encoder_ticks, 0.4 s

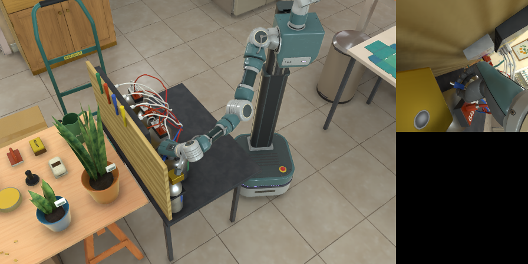R joints 54 17 49 47 -83 -87 64, 464 -631 914, -33 -13 -94, -41 -87 27, 11, tips 15 34 124, 24 59 125, 6 60 125, -10 41 57, -22 41 52. Torso joints 738. Base. Camera 1500 -564 2334, -64 5 -77, 7 100 1
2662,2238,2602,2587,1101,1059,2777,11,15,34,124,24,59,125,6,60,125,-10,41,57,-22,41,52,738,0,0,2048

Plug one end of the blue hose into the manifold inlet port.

2665,2236,2598,2606,1100,1052,2758,0,17,56,116,22,48,121,5,49,120,-10,43,56,-22,42,51,738,0,0,2048
